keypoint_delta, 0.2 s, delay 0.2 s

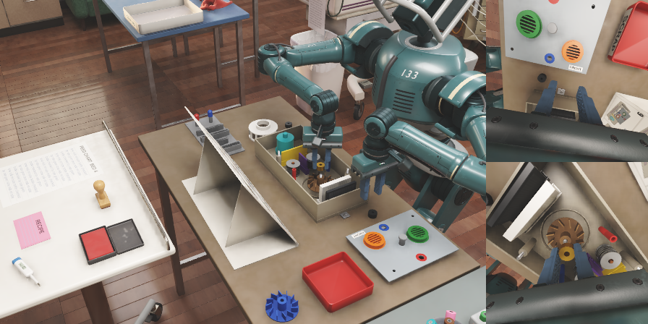R 193 910 1226, 0 100 0, -100 0 8, 23. L 296 853 1024, 0 100 0, -90 0 -45, 34. Base. Camera 1008, -2 59 81, 100 4 0

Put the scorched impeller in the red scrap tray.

R458474582476500498524500502 L450517598500500500500500500
